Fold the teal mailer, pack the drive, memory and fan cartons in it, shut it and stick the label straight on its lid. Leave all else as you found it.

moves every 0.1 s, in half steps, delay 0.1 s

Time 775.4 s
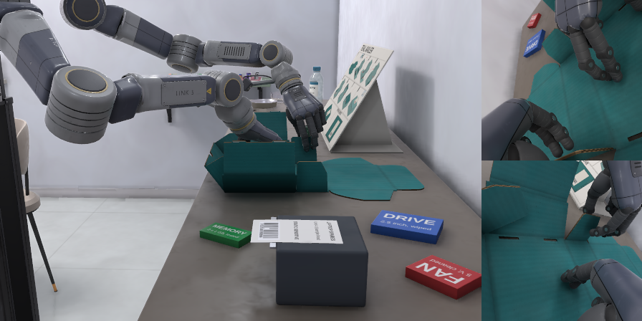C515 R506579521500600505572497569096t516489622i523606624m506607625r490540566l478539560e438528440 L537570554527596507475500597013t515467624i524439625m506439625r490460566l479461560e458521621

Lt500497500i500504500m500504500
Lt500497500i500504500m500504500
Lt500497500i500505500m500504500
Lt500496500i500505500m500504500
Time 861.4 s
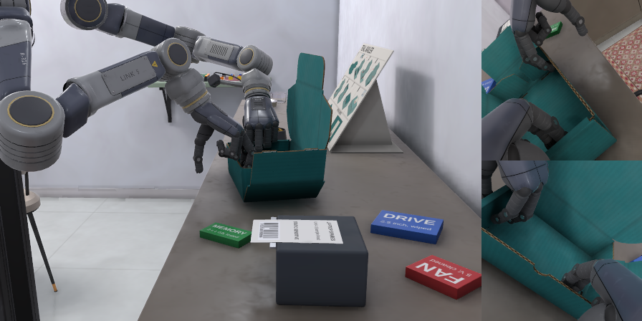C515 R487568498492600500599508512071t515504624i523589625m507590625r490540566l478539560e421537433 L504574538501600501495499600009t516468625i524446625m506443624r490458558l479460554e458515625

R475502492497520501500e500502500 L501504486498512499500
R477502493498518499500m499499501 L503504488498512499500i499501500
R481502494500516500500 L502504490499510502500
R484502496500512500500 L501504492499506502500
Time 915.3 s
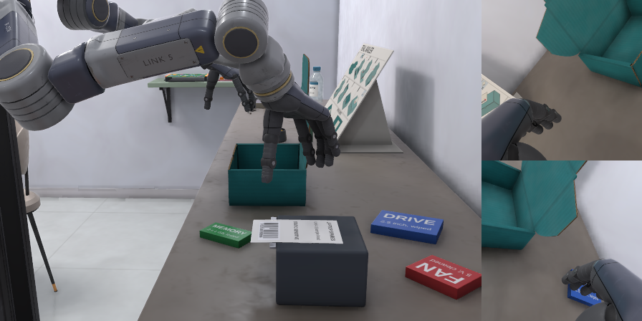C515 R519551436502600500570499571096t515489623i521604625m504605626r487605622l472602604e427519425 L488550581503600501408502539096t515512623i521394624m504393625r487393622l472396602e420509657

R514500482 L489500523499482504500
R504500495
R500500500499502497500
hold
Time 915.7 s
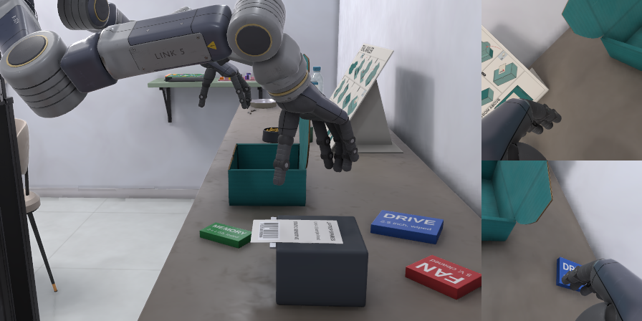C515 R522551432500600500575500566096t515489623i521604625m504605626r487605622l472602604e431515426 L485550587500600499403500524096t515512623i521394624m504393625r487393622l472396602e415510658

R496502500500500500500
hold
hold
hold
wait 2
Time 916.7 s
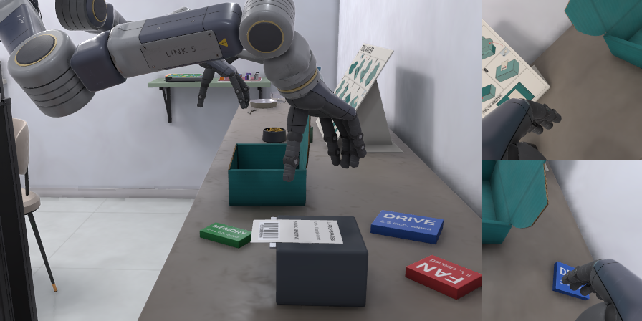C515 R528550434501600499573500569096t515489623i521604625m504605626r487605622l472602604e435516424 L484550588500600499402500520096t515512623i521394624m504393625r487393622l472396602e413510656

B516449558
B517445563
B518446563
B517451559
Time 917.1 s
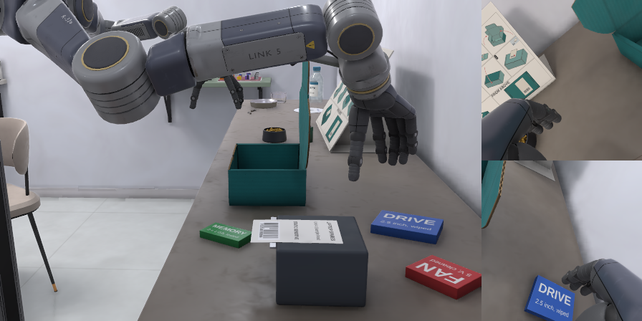C515 R550551439500600500559500581096t515489623i521604625m504605626r487605622l472602604e459516415 L480550582500600500400500502096t515512623i521394624m504393625r487393622l472396602e398510640

B513458550
B509469537
B506482522
hold
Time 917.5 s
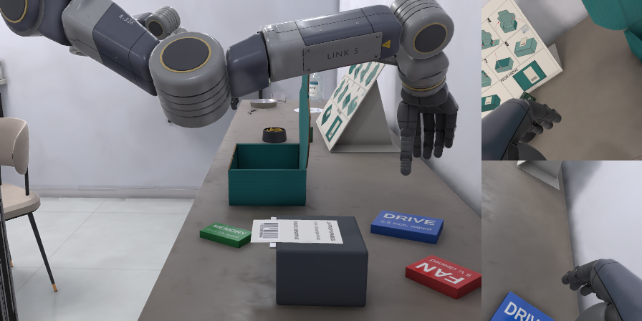C515 R567551447500600500547500588096t515489623i521604625m504605626r487605622l472602604e482516410 L478550579500600500401500488096t515512623i521394624m504393625r487393622l472396602e387510623

hold
hold
hold
hold
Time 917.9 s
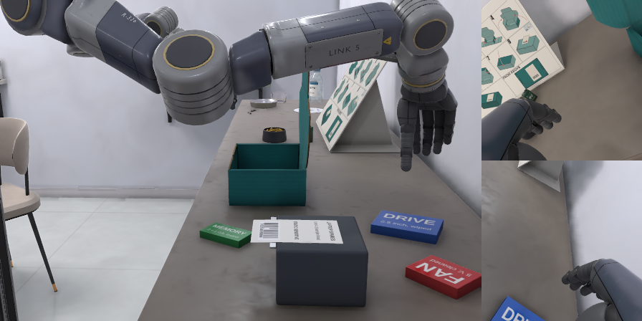C515 R567550449501600500547500588096t515489623i521604625m504605626r487605622l472602604e484516410 L477550580500600499401500488096t515512623i521394624m504393625r487393622l472396602e386510622

hold
hold
L497502501
hold
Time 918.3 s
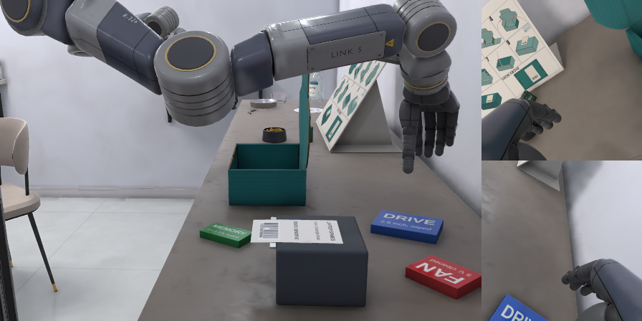C515 R567551448500600500547500588096t515489623i521604625m504605626r487605622l472602604e484516410 L477550579500600500401500488096t515512623i521394624m504393625r487393622l472396602e386510622

hold
hold
hold
hold
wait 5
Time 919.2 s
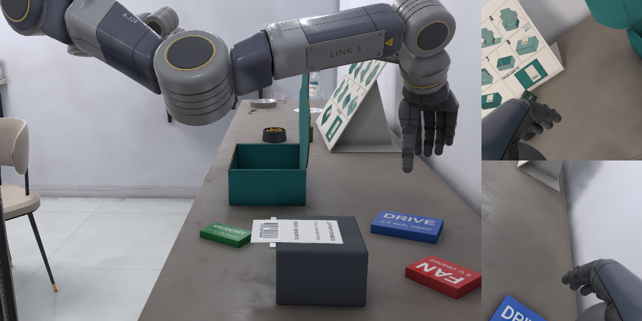C515 R567551448500600500547500588096t515489623i521604625m504605626r487605622l472602604e484516410 L477550580500600500401500488096t515512623i521394624m504393625r487393622l472396602e386510622

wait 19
R497516501
R497534501
R497550501
R497556501
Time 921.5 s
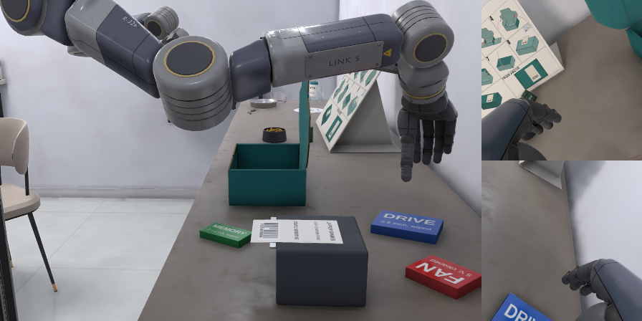C515 R567555448500600500547500588096t515489623i521604625m504605626r487605622l472602604e483517410 L477550580500600500401500488096t515512623i521394624m504393625r487393622l472396602e386510622

R496562500
R496562500
R496560500
R497558501
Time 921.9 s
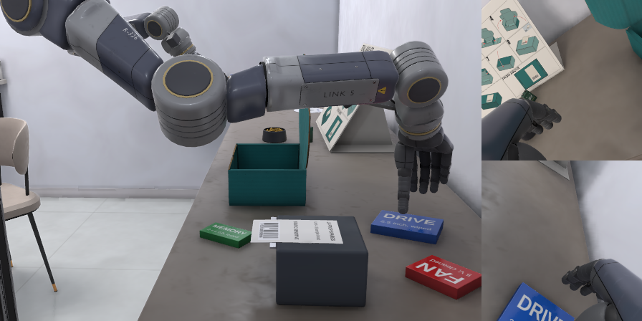C515 R567569449500600500547500588096t515489623i521604625m504605626r487605622l472602604e482523413 L477550580500600500401500488096t515512623i521394624m504393625r487393622l472396602e386510622

R498550499
R498540499500500500500e502502505
R498522499
hold
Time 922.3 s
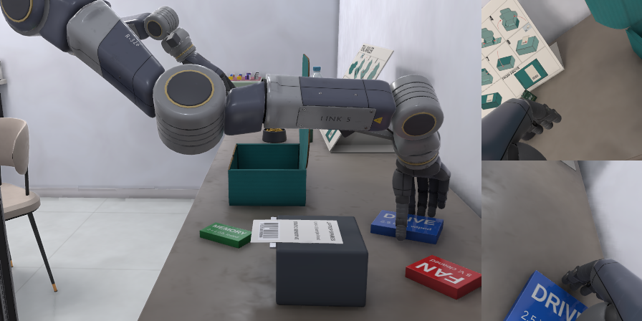C515 R567579449500600500547500588096t515489623i521604625m504605626r487605622l472602604e481526415 L477550580500600500401500488096t515512623i521394624m504393625r487393622l472396602e386510622

hold
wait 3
R499500497
hold
hold
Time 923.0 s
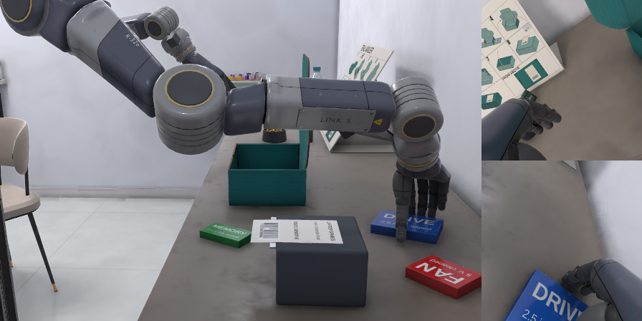C515 R567579448500600500547500588096t515489623i521604625m504605626r487605622l472602604e481526415 L477550580500600500401500488096t515512623i521394624m504393625r487393622l472396602e386510622

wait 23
Rt500508501i500493501m500496500r500495500l500496502
hold
R497502501t500507500i500494500m500496499r500495500l500496502
Rt500505500i500496500m500496500r500495500l500495502
Rt500505500i500496500m500495500r500495500l500495502
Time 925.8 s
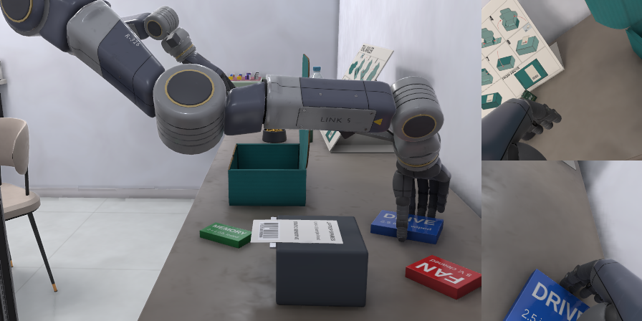C515 R567579449500600500547500588086t515497624i521597626m504601625r487600622l472596606e481526415 L477550580500600500401500488096t515512623i521394624m504393625r487393622l472396602e386510622

Rt500506500i500495500m500495500r500495500l500495502
Rt500505500m500495500r500495500l500495501
Rt500505500i500496500m500495500r500495500
R498500499t500501500i500501500m500495500r500495500l500497500
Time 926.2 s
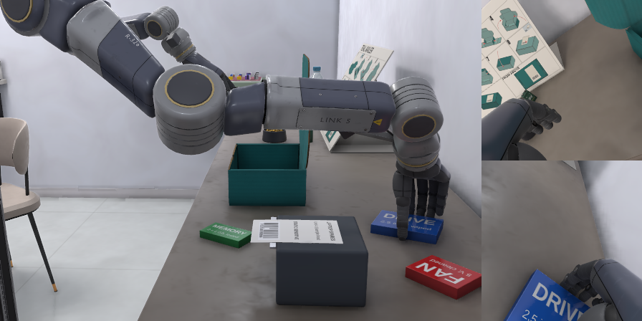C515 R567579449500600500547500588075t515503624i521592625m504595625r487593621l473588609e481526415 L477550580500600500401500488096t515512623i521394624m504393625r487393622l472396602e386510622

Rm500495500r500499500l500496500
Rm500499500
Rt500506500i500497500r500499500l500504500
Rt500511500i500495500m500499500
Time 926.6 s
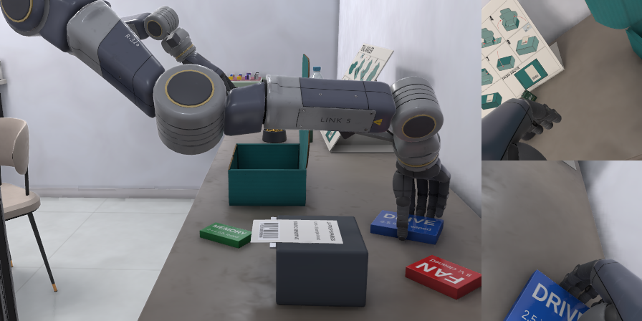C515 R567579449500600500547500588074t515503624i521592625m504591625r487591621l473583610e481526415 L477550580500600500401500488096t515512623i521394624m504393625r487393622l472396602e386510622

Rt500514500i500493500m500497500r500498500
hold
Rt500513500i500493501m500495500l500499500
Rr500497500
hold
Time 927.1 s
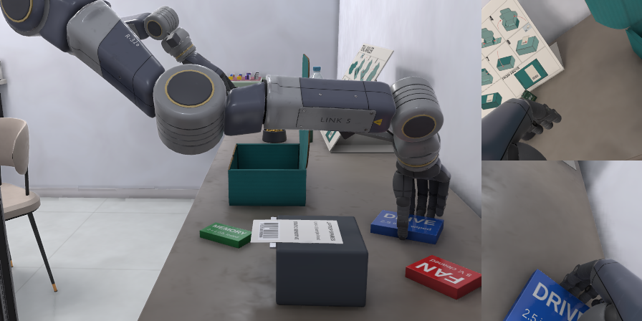C515 R567579449500600500547500588070t515506624i521591626m504591625r487591621l473587610e481526415 L477550580500600500401500488096t515512623i521394624m504393625r487393622l472396602e386510622

Ri500493500
hold
hold
hold
hold
hold
hold
hold
hold
hold
hold
hold
hold
hold
hold
Rt499513500
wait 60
R498470499
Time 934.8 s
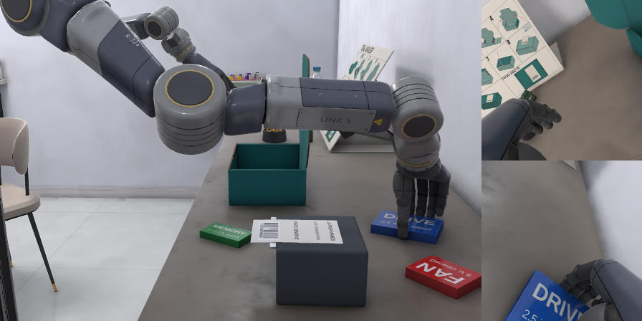C515 R567579449500600500547500588070t515505624i521590625m504591625r487590621l473587609e481526415 L477550580500600500401500488096t515512623i521394624m504393625r487393622l472396602e386510622

R494440500500502500500
R468426498500510500500
R436428498500518500500
R410448494500526500500e426530443
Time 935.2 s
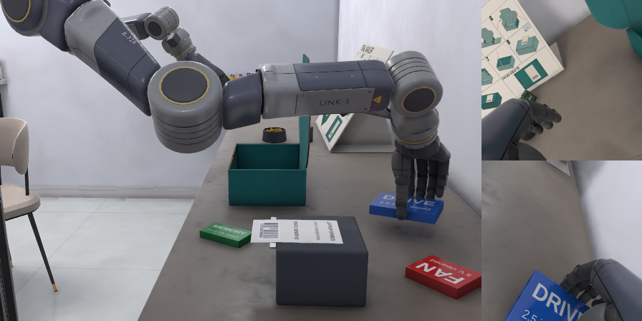C515 R564568449500600500550500587070t515505624i521590625m504591625r487590621l473587609e479526410 L477550580500600500401500488096t515512623i521394624m504393625r487393622l472396602e386510622

R396468495500532500500e412540450
R389478497502534501500e409544464
R387480498502534501500e407546478
R385480497500534500500e411542491
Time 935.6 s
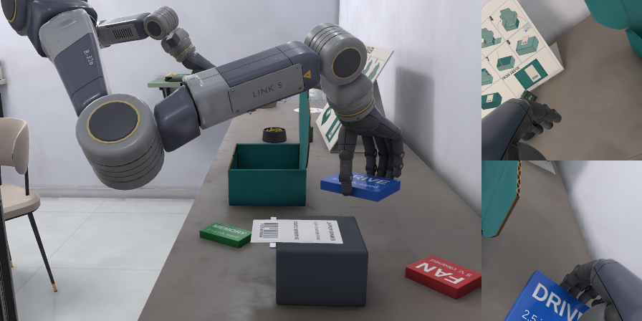C515 R543560447501600500569500573070t515505624i521590625m504591625r487590621l473587609e459535399 L477550579500600500401500488096t515512623i521394624m504393625r487393622l472396602e386510622

R385480497499534502500e414540500
R388482511501536503500e428538514
R395484531501538503500e445536524
R425490565499536502500
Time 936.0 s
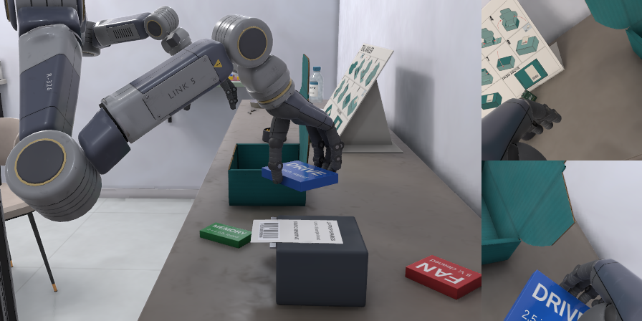C515 R518555447501600500586499551070t515505624i521590625m504591625r487590621l473587609e439546400 L477550580500600500401500488096t515512623i521394624m504393625r487393622l472396602e386509622

R462498597499532502500
R485504613499528502500
R495504616499526502500
R497502615502526501500e618484560
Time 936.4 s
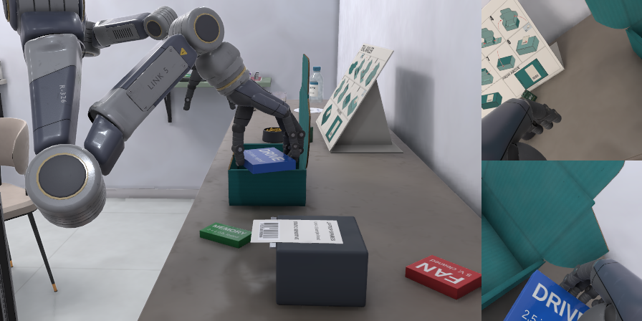C515 R508553466500600500596500528070t515505624i521590625m504590625r487590621l473587609e445550409 L477550580500600500401500488096t515512623i521394624m504393625r487393622l472396602e386510622

R497502615502526501500e614478576
R497502615500526500500e607474594
R497502615501524498500e591474607
R496502602503520499500e568476600
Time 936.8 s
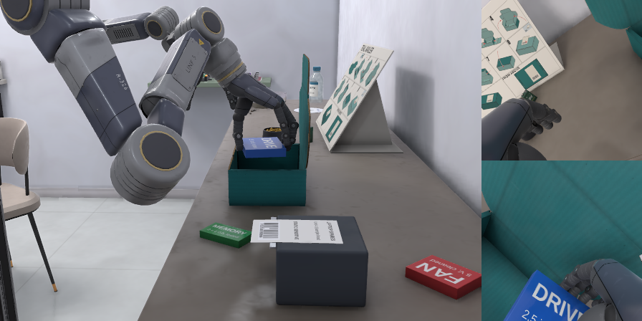C515 R508554491500600499600501508070t515505624i521590625m504590625r487590621l473587609e468546425 L477550580500600500401500488096t515512623i521394624m504393625r487393622l472396602e386509622

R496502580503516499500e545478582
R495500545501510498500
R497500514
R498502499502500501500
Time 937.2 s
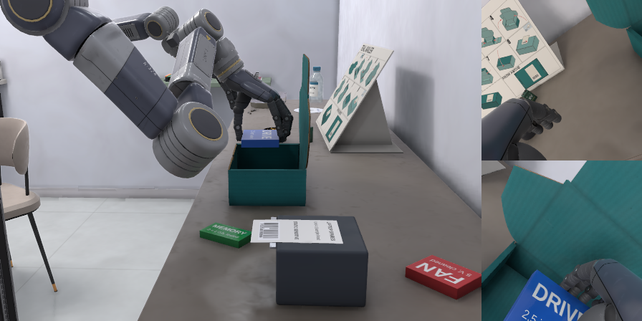C515 R507554509500600500600499495070t515505624i521590625m504590625r487590621l473587609e478543442 L477550580500600500401500488096t515512623i521394624m504393625r487393622l472396602e386510622

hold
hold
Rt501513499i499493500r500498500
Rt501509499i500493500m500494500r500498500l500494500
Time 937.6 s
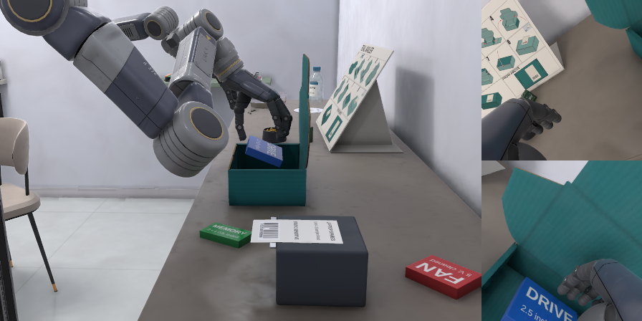C515 R507554509500600500600500495056t514515625i521585626m504587625r487588621l473587609e478543443 L477550580500600500401500488096t515512623i521394624m504393625r487393622l472396602e386510622

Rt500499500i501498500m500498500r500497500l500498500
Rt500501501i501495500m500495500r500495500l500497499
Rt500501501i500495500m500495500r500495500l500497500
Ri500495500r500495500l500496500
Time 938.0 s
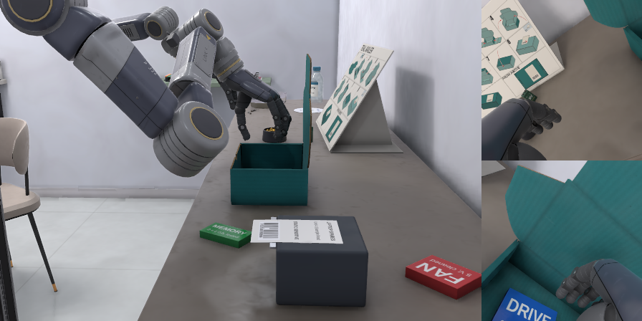C515 R507554510500600500600500495048t515519624i521580626m504583625r487585621l473584609e478543443 L477550580500600500401500488096t515512623i521394624m504393625r487393622l472396602e386510622

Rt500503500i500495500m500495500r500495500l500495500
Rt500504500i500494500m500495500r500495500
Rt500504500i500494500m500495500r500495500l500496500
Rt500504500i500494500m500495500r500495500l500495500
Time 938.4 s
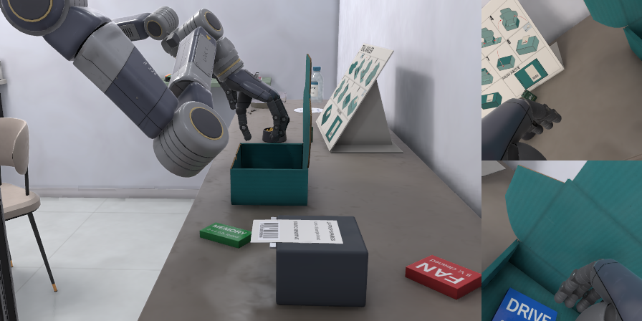C515 R507554510500600500600500495037t515523625i521573626m504576625r487578621l473578609e478543443 L477550580500600500401500488096t515512623i521394624m504393625r487393622l472396602e386510622

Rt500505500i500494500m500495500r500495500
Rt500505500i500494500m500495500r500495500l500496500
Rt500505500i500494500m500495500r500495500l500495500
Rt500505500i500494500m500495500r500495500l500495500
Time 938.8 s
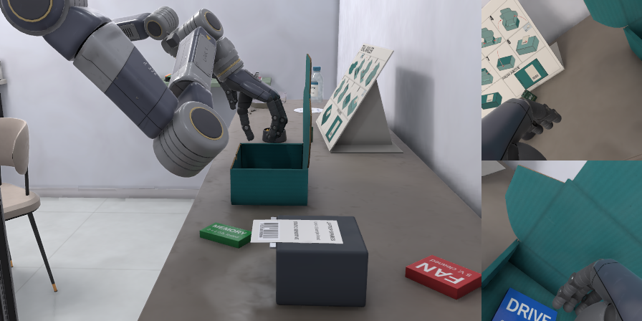C515 R507554509500600500600500495024t515528625i521565626m504570625r487572621l473572609e478543443 L477550580500600500401500488096t515512623i521394624m504393625r487393622l472396602e386510622

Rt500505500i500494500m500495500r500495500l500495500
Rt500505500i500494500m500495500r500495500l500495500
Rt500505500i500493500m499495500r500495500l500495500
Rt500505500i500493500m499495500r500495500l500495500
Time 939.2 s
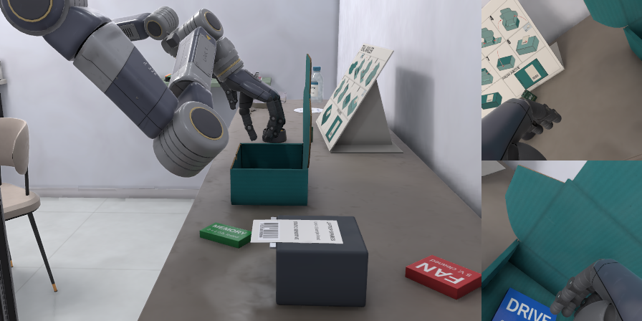C515 R507554509500600500600500495011t515534625i521557626m505563626r487565621l472566609e478543443 L477550580500600500401500488096t515512623i521394624m504393625r487393622l472396602e386510622

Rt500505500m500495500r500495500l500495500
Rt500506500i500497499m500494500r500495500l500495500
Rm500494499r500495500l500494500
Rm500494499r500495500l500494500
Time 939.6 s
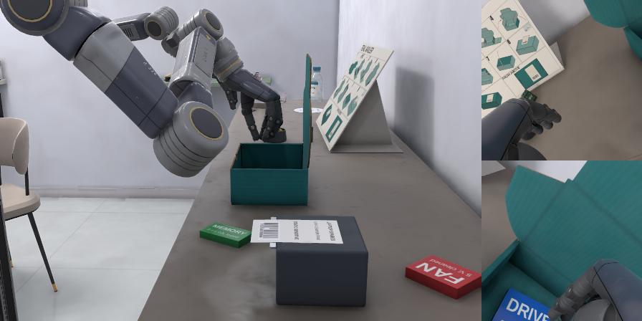C515 R507554509500600500600500495000t515540625i521551626m504557626r487559622l472559609e478543443 L477550580500600500401500488096t515512623i521394624m504393625r487393622l472396602e386510622

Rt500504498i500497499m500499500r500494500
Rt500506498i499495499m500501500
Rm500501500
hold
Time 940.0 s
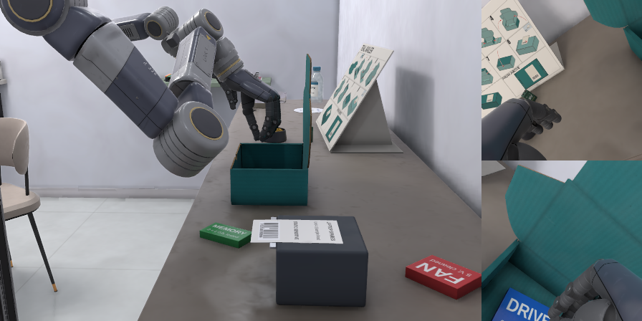C515 R507554510500600500600500495000t515542625i521552626m504553625r487552622l472553609e478543443 L477550580500600500401500488096t515512623i521394624m504393625r487393622l472396602e386510622

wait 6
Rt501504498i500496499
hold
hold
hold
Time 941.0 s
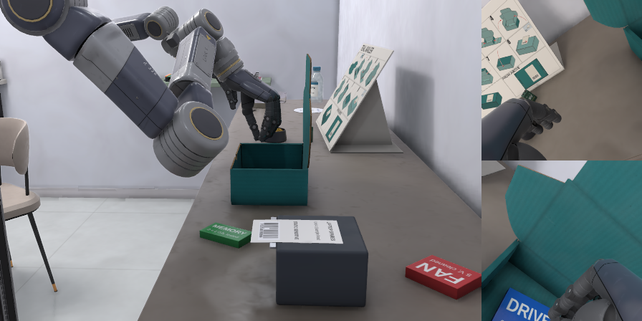C515 R507554510500600500600500495000t514542624i521551626m504553625r487551622l472553609e478543443 L477550580500600500401500488096t515512623i521394624m504393625r487393622l472396602e386510622

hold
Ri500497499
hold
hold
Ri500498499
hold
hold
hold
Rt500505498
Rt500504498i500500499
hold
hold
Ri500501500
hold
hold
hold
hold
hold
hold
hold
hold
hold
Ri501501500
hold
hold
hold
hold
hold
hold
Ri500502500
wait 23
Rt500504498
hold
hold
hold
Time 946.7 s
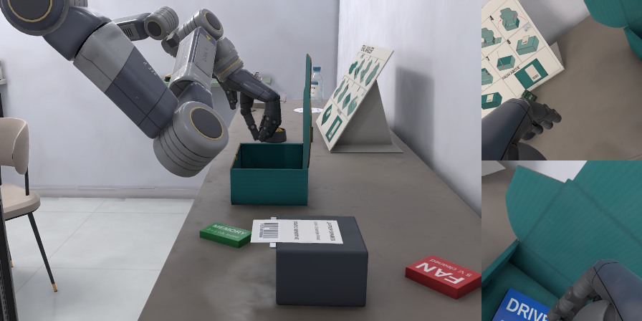C515 R507554510500600500600500495000t513541623i522549625m504553625r487551622l472553609e478543443 L477550580500600500401500488096t515512623i521394624m504393625r487393622l472396602e386510622

Rt501504499
hold
hold
hold
hold
hold
hold
hold
hold
hold
hold
hold
hold
hold
hold
hold
hold
hold
hold
Ri500501500
hold
hold
hold
hold
hold
hold
hold
hold
hold
hold
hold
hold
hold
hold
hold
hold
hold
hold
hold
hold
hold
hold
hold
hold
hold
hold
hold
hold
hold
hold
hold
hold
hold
Ri500502500
hold
hold
hold
hold
hold
hold
Ri501502500
hold
hold
Ri500502500
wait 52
Ri500501500
hold
hold
hold
hold
hold
hold
hold
hold
hold
hold
hold
hold
hold
Ri501502500
hold
hold
Ri500502500
Ri500502500
Ri500502500
hold
hold
hold
hold
hold
hold
hold
hold
hold
hold
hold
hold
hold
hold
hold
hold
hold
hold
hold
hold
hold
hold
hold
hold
R497500469500494500500t501503499i501502500
R497498438500488500500t500493502i501512503m500509502r499509502l498509502
R496496412500484500500t500471503i503532504m500527503r499525503l497523503e465512421
R496494397500480500500t500456501i502544502m500538501r499542500l499538498e448512408
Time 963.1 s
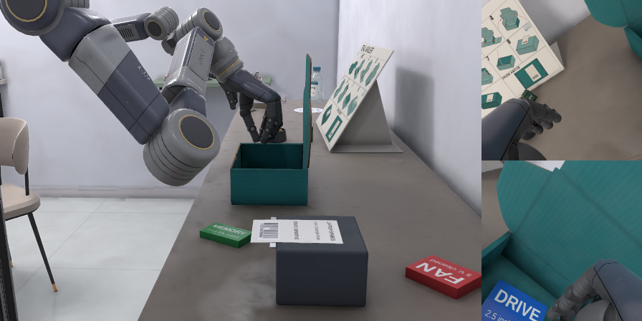C515 R507553501500600500600500501005t513537625i522555627m504559626r487557623l471559611e475545436 L477550580500600500401500488096t515512623i521394624m504393625r487393622l472396602e386510622

R496494391500478500500t501463498i500535499m500528499r501534498e431514408
R496496391500478500500i498519497m500514498e419512416
R496496391500478500500t501493498i498512497m500509498r501508498l502509496
R496494391498478499500i499510497
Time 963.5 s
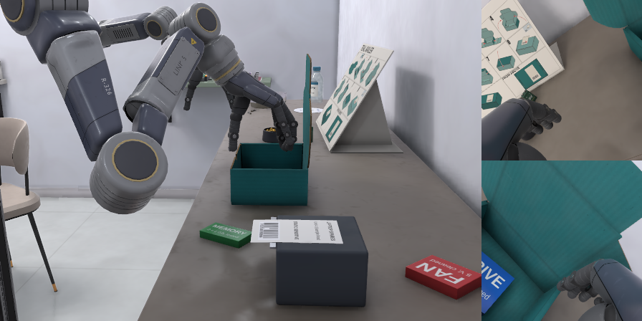C515 R506552478500600501598500518082t514495624i522593628m504593626r487596622l470593608e459548416 L477550580500600500401500488096t515512623i521394624m504393625r487393622l472396602e386510622

R497494389497478501500
R502496391499480502500t500500501i500506498
R518498395500480500500e451484461
R535500400500482500500t501502500e475474460
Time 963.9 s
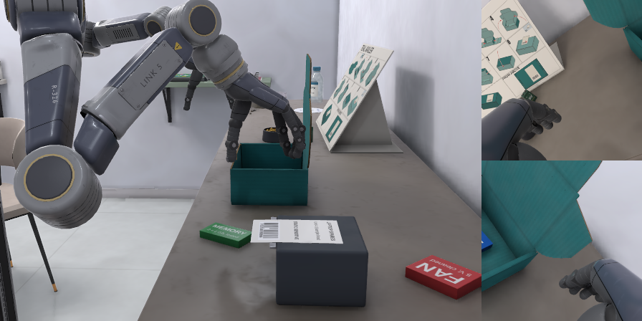C515 R507550454500600500594500534089t514494624i522598627m504598625r487599621l472598605e439550406 L477550580500600500401500488096t515512623i521394624m504393625r487393622l472396602e386510622

R558504413498484499500i500504498e507468462
R574506426498486499500
R583506436500490500500
R586506440500490500500i500504498
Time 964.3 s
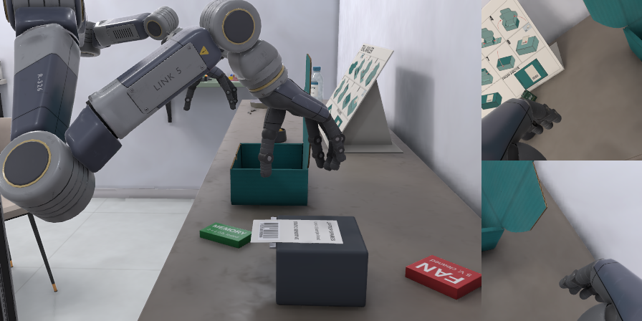C515 R521550436500600500589500545086t515496624i521598627m504598625r487599621l472598605e439544399 L477550580500600500401500488096t515512623i521394624m504393625r487393622l472396602e386510622

R586508440498490499500
R585508439499492497500
R585510439501492498500e556452488
R586514441501490498500e561448492
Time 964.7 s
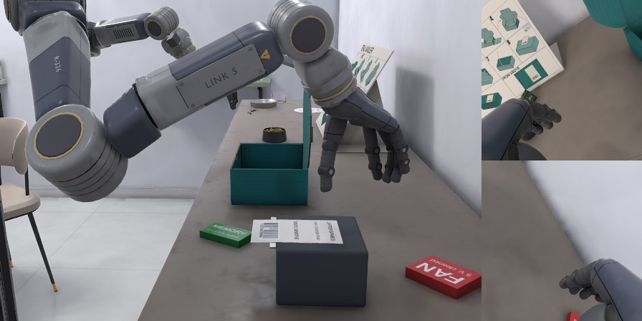C515 R541552422500600500586500551086t515496624i521597627m504598625r487599621l472598605e450536395 L477550580500600500401500488096t515512623i521394624m504393625r487393622l472396602e386510622

R584522441499490497500
R579530443498492499500
R564532452498494499500
R547528463498496499500
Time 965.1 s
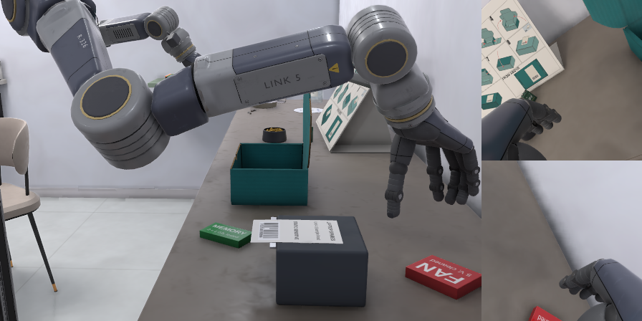C515 R559557410500600501582500557086t515496624i521597627m504598625r487599621l472598605e464526395 L477550580500600500401500488096t515512623i521394624m504393625r487393622l472396602e386510622

R523516479498498499500
hold
R497502501
hold
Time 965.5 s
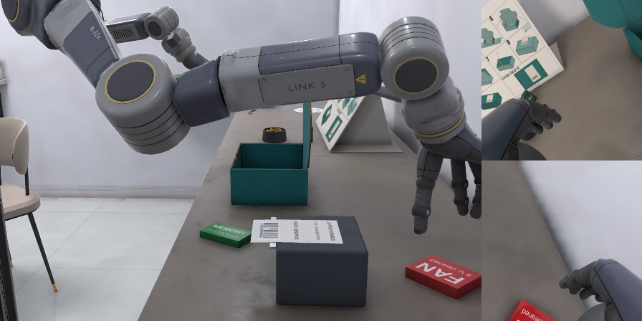C515 R564559406500600500581500558086t515496624i521597627m504598625r487599621l472598605e470522398 L477550580500600500401500488096t515512623i521394624m504393625r487393622l472396602e386510622

hold
hold
hold
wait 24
R498514499
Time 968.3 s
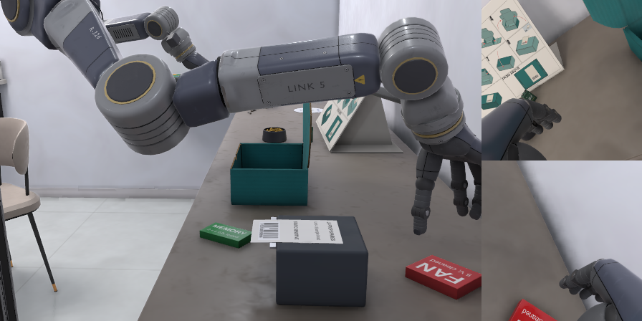C515 R564559406500600500581500558086t515496624i521598627m504598625r487599621l472598605e470522398 L477550580500600500401500488096t515512623i521394624m504393625r487393622l472396602e386510622

R498530499500498500500
R499542502
R499548502
R497552501500498500500
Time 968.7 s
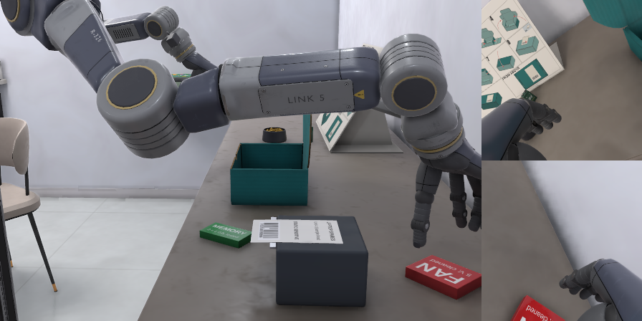C515 R565565406500600500581500559086t515496624i521598627m504598625r487599621l472598605e470524399 L477550580500600500401500488096t515512623i521394624m504393625r487393622l472396602e386510622

R498552499
R498544499
R499534502
R497518501
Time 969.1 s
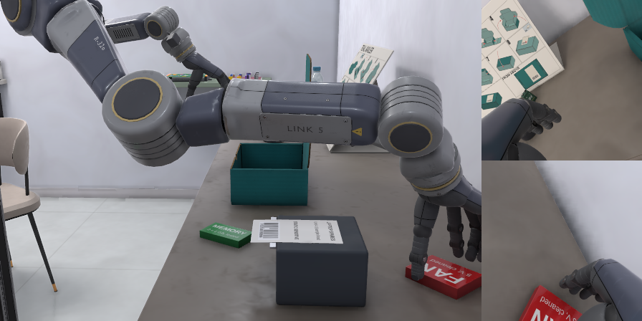C515 R565576406499600500580500560086t515496624i521598627m504598625r487599621l472598605e470527402 L477550580500600500401500488096t515512623i521394624m504393625r487393622l472396602e386510622

R498506499
R498500499
hold
hold
hold
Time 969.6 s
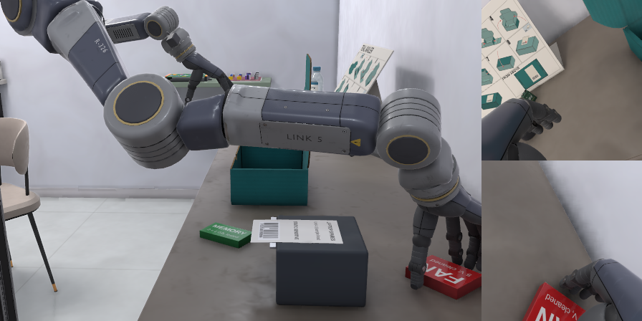C515 R565578406500600500580500560087t515496624i521598627m504598625r487598621l472598605e470528403 L477550580500600500401500488096t515512623i521394624m504393625r487393622l472396602e386510622

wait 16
Rt500502500i500502499m500499500r500498500l500503499
Rt500507500i500501499m500495500r500494500l500501500
hold
Rt500507500m500495500r500494500l501497501
Rt500506500i500504498m500495500r500494500l501496502
Rt500506500i500504498m500495500r500494500l500495502
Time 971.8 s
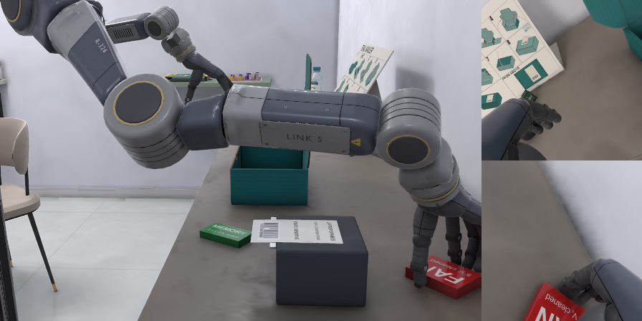C515 R565578406500600500580500560074t516505624i521595627m504592625r487591621l473597606e470528403 L477550580500600500401500488096t515512623i521394624m504393625r487393622l472396602e386510622

Rt499506500i500509497m500495500r500494500l500495502
Rt499505500m500495500r500494500l500497501
Rt500505500m500495500r500495500l500492501
Rt500499500m500495500r500500501
